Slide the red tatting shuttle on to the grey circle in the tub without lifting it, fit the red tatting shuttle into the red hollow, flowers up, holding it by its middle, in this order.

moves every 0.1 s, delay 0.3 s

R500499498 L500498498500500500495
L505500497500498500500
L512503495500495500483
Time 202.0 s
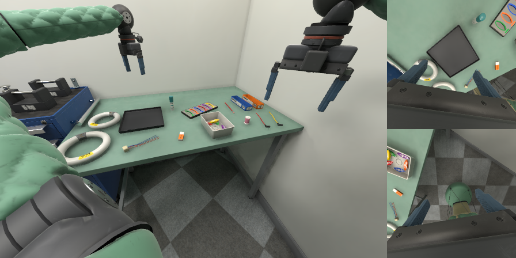C535 R564535330500600500582500443110e661499251 L425538434500600500582500443110e347503336

L523507492500490500500
L534510489500485500488
L541512487500482500500
L543513487501481500488
L543513487501480499500
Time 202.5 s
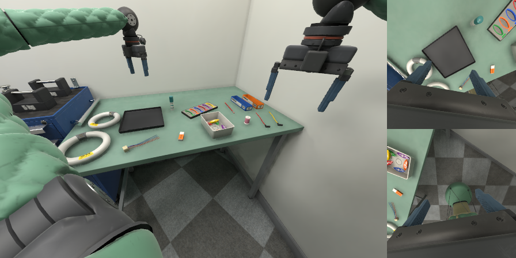C535 R564535330500600500582500443110e661499251 L432541432500600500587500452083e349501337

L543513487500480499488
L542513487500481499500e530473513
L542514487500481499488
L543513486500480499500
L544513487500479500487
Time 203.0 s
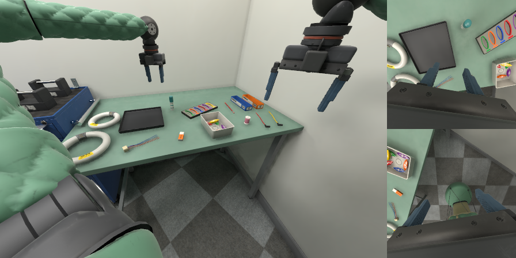C535 R564535330500600500582500443110e660499251 L454549426499600500599501485057e358489341

L543513487501480500500
L543513487501481499488
L543513487500480499500
L543513488500480499480
L543513488500480499500e539490520
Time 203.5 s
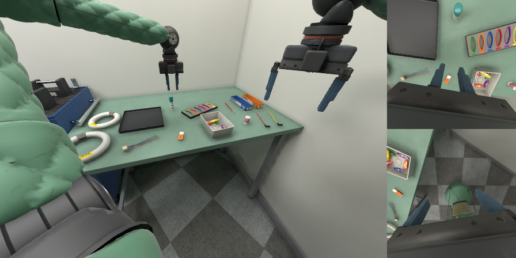C535 R564535330500600500582500443110e660498251 L476557420499600500598501521022e374475346

L543513487501480499500e533501525
L541515487500481499500e528510528
L541517488500481499500e528515531
L538521489500480499500e529517531
L535526489501480499500e528519531
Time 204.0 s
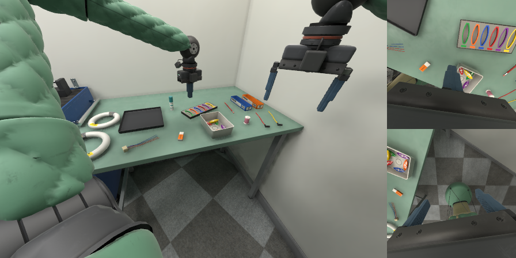C535 R563535330500600500582500443110e660498251 L498565414499600500584500554000e392467353

L528529491501482500500e528516526
L520530494500484500500e521520525
L511523496500488499500e512520520
L504517497500492499500e508514515
L501507498
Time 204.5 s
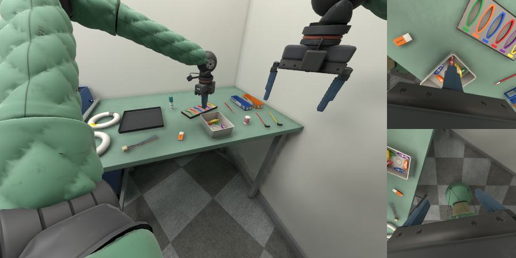C535 R563535330500600500582500443110e660498251 L515578409499600500561500579000e405474365

L500502498
hold
L500499499
hold
hold
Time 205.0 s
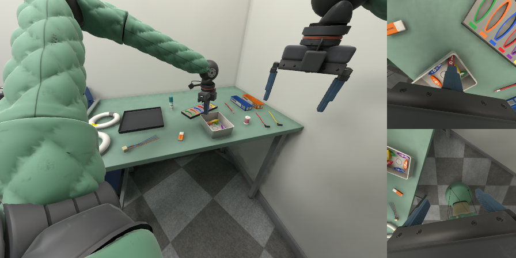C535 R563535330500600500582500443110e660498251 L517585408500600500553500585000e407479370

hold
hold
L500497498
L500496497
hold
hold
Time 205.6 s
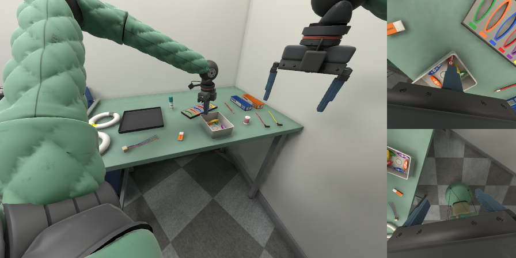C535 R563535330500600500582500443110e660498251 L517586408500600500553500585000e407479370

L500498498500499500500
hold
hold
L501504499
L501512499
L501520499501499500500
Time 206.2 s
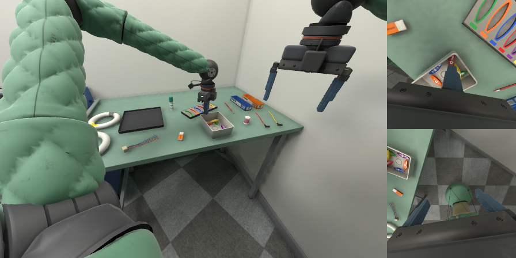C535 R563535330500600500582500443110e660498251 L517585408500600500553500585000e407479369

L501524499
L500522498500499500500
L500516498
L500508498
hold
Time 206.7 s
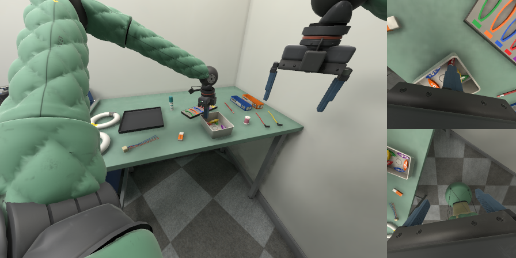C535 R563535330500600500582500443110e660498251 L517593408500600500552500585000e410480372

L500498499
hold
hold
hold
hold
L500499499
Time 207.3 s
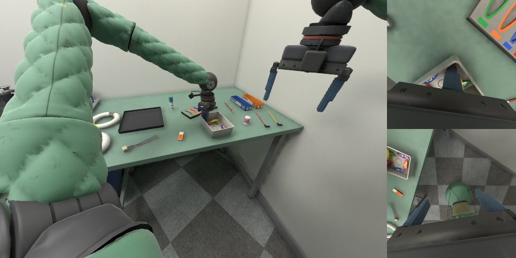C535 R563535330500600500582500443110e660498251 L517598408500600500552500586000e411482373

hold
L500500498
hold
L500500499
L501500499
L502500498
L503499497
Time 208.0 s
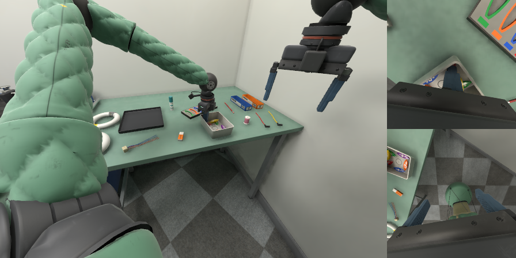C535 R563535330500600500582500443110e660498251 L517598408500600500551500586000e411482373

L503499496
L504500495
L504500495
L504499495500499500500
L504500495
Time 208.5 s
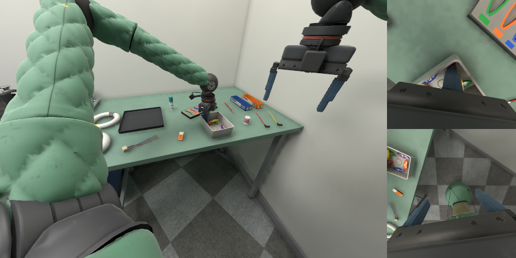C535 R563535330500600500582500443110e660498251 L518599407500600500551500586000e412482373

L505500495500499500500
L505500495500499500500
L504500495500499500500
L504500494500499500500
L504500494500499500500
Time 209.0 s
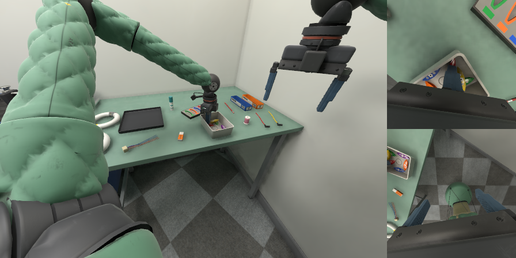C535 R563535330500600500582500443110e660498251 L521599405500600500550500586000e414481374

L504500494500498500500
L504500494
L504500494500499500500
L504500494500499500500
L504500494500499500500
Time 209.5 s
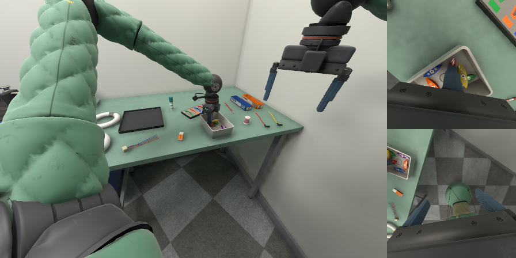C535 R563535330500600500582500443110e660498251 L523599404500600500548500588000e417480374

L504500494500499500500
L504500494500499500500
L504500494500499500500
L504500494500499500500
L504500495500499500500
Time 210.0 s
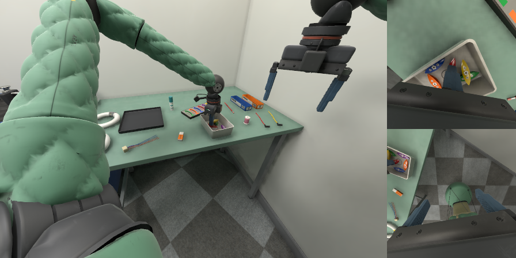C535 R563535330500600500582500443110e659498251 L525599401500600501547499588000e419478373

L504500495500499500500
L504500494500499500500
L504500494500499500500
L504500494500499500500
L503499495
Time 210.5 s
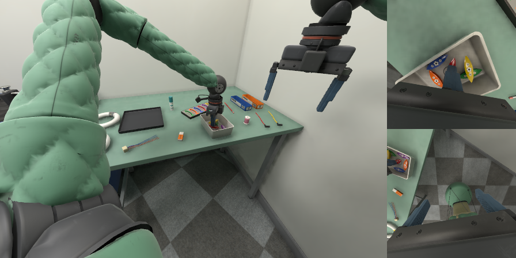C535 R563535330500600500582500443110e659498251 L527599399500600501545499589000e421477373

L502499495
hold
L501500498
hold
hold
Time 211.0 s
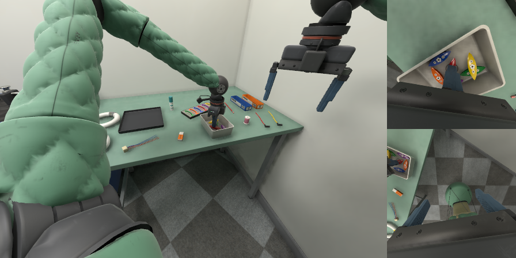C535 R563535330500600500582500443110e659498251 L528599397500600501544499590000e423476373

L500497499e502508506
L500495499500500500527e498512508
L502494498e497514509
L503494497499500500500e500513509
Le503510507
hold
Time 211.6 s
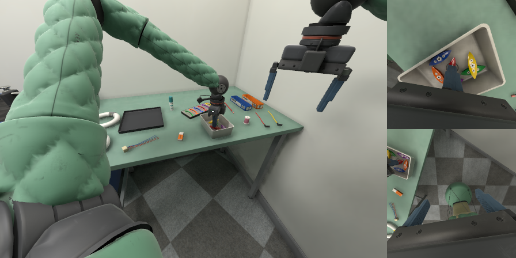C535 R563535330500600500582500443110e659498251 L528598397500600501544499590000e421478374

hold
hold
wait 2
L500501498501501500500
L501505497
L501506498500501500500
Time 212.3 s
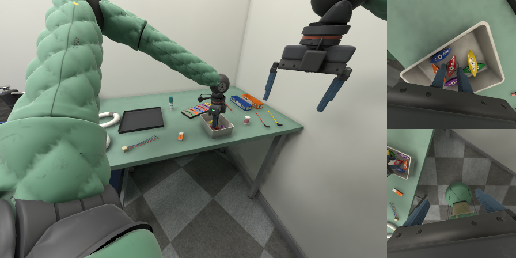C535 R563535330500600500582500443110e659498251 L529597397500600499544500590027e420480375

L500504499500501500500
L500501499
hold
hold
L500498498500500500486
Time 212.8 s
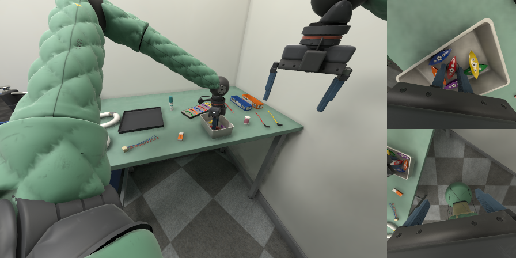C535 R563535330500600500582500443110e659498251 L529600396500600500545500589027e420481376

hold
hold
hold
hold
L500499499500500500495
hold
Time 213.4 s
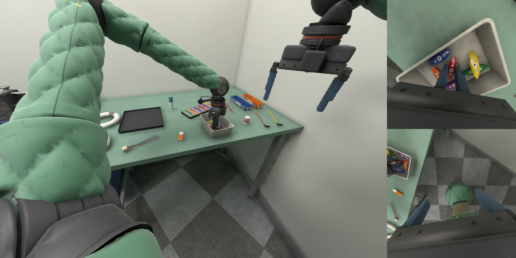C535 R563535330500600500582500443110e659498251 L529600396500600500545500589017e421481376

hold
L500490499
L500480499
L500465500501503500500
L499456505501506501500
L494458520500508501500
L490469536500508500500e490511505
L487484549500509500500e493519511
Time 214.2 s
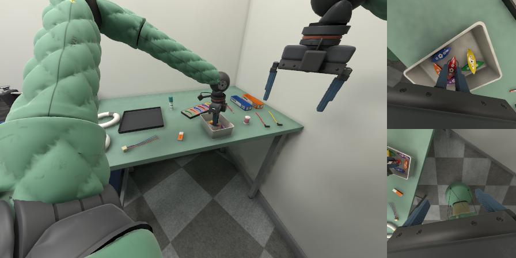C535 R563535330500600500582500443110e659498251 L529593396500600500547500588017e418479373

R500499500 L485496554500510500500
L485502554500510501500
L485501554501510501500
L486500553501509500500
L486502552501509500500
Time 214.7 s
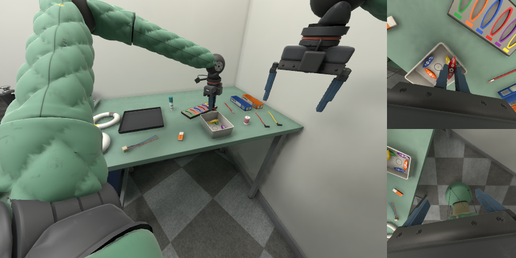C535 R563535330500600500582500443110e660498252 L524580416500600500560500580017e411483374

L486510548501509500500
L488519542501509500500
L492526530501508500500
L496526516501506500500
L498521505
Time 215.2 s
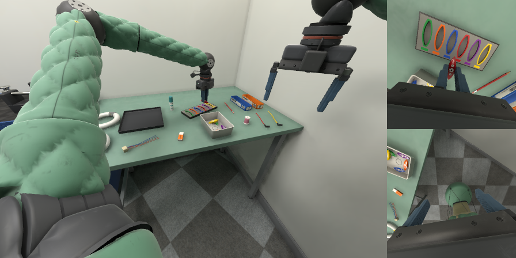C535 R563535330500600500582500443110e660498251 L517583444500600499573501568017e413492380

L500512501501501500500
L500505499
L500501498
hold
hold
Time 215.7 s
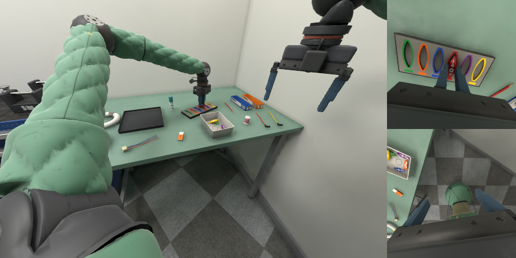C535 R563535329500600500582500443110e660498251 L515595453500600500579500562017e416498383

hold
L500499499
L500501500
L500503501
L500503500
L500503499
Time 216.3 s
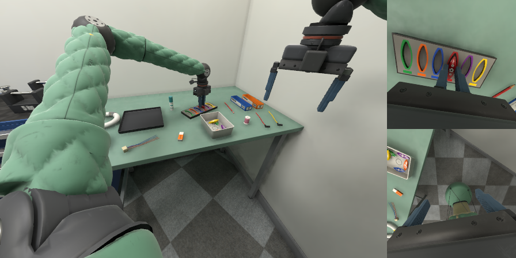C535 R563535329500600500582500443110e660498251 L514596453500600500579500562017e416498384

L500502498
L500501498
L500500499
L500500499
hold
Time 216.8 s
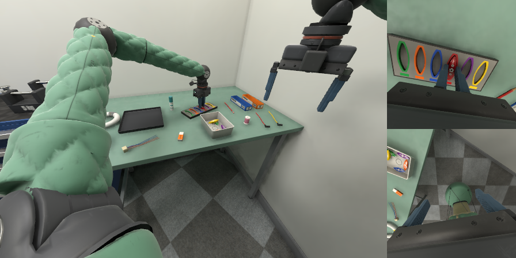C535 R563535329500600500582500443110e660498251 L514599454500600500579500562017e416499384

hold
L500499498500501500511
hold
L500499499
hold
L500496499
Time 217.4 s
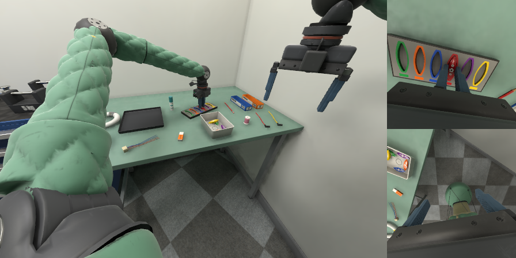C535 R563535329500600500582500443110e660498251 L514599454500600500579500561023e416500385

L500490498
L500482498501499500517e505501502
L501472498
L500464499500500500530
L500461499
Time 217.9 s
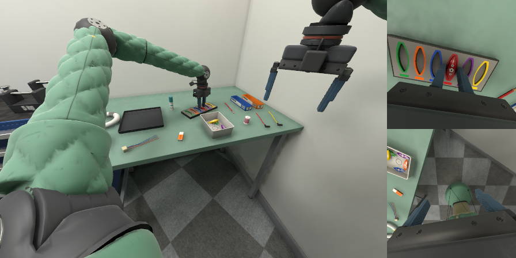C535 R563535329500600500582500443110e660498251 L514598454500600500579500561028e416499384

L500463498
L501470498
L500476499
L500483499
L500489498500500500503
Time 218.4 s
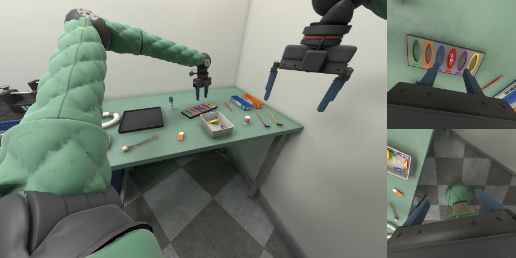C535 R563535329500600500582500443110e660498251 L514582454500600500579500561058e414494381

L500494498
hold
hold
hold
hold
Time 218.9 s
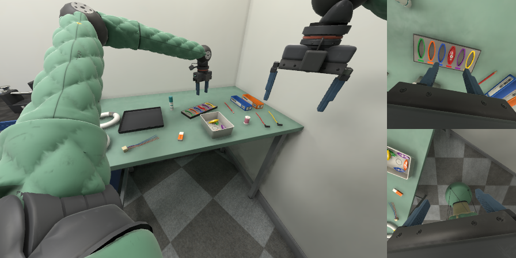C535 R563535329500600500582500443110e660498251 L514574454500600500579500561059e414492380

hold
hold
hold
hold
hold
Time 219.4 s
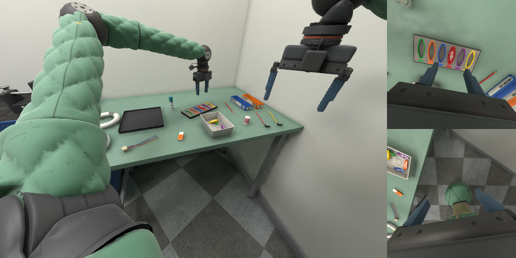C535 R563535329500600500582500443110e660498251 L514574454500600500579500561061e414492380

hold
hold
hold
hold
hold
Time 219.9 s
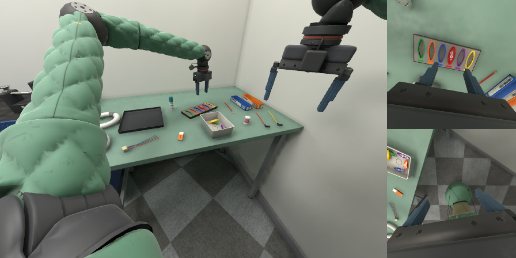C535 R563535329500600500582500443110e660498251 L514574454500600500579500561061e414492380

done
